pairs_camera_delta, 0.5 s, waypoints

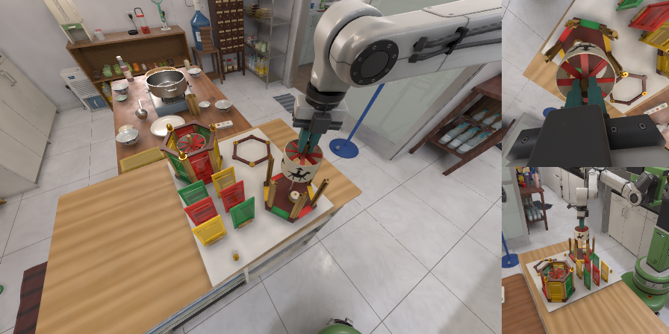R 138 -53 422, 0 62 78, -99 -9 7, 13. Base. Camera 1403, 0 -62 -78

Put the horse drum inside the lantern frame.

position x=+2 y=+37 z=+51 grip=-5 | base forward=+0 left=+0 turn_left=+0.0
